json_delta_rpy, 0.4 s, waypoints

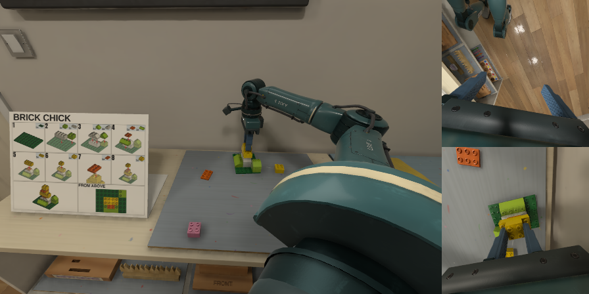R 385 -562 102, 1 0 -100, 69 -72 1, 31. L 281 308 275, 0 0 -100, 0 100 0, 110. Base. Head -49 32. Camera 87 -65 447, 56 -64 -53, -75 -66 0

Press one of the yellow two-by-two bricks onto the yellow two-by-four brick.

{"right": {"position": {"x": 0.2, "y": -0.1, "z": -18.0}, "rotation": {"roll": 0.4, "pitch": 0.7, "yaw": 0.1}, "grip": 0.00}, "left": {"position": {"x": 1.1, "y": -1.5, "z": 0.3}, "rotation": {"roll": 0.1, "pitch": 0.1, "yaw": 0.0}}, "base": {"forward": 0.1, "left": 0.0, "turn_left": 0.0}}
